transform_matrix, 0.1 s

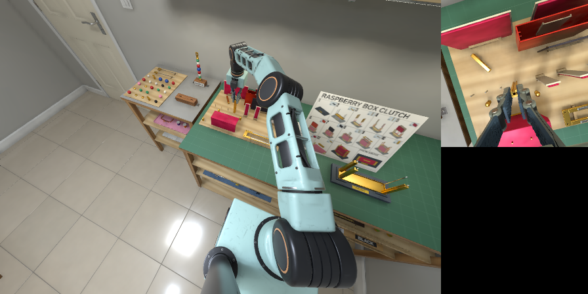R 659 362 117, 13 -1 -99, 0 -100 1, 13. Base. Camera -18 163 720, 48 21 -85, 40 -91 0
matrix: 0.992 -0.002 0.126 0.659 -0.001 -1.000 -0.005 0.362 0.126 0.005 -0.992 0.117; gripper: 0.013
base: 0.000 0.000 0.000

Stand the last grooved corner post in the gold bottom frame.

matrix: 0.992 -0.002 0.125 0.659 -0.001 -1.000 -0.005 0.362 0.125 0.005 -0.992 0.135; gripper: 0.000
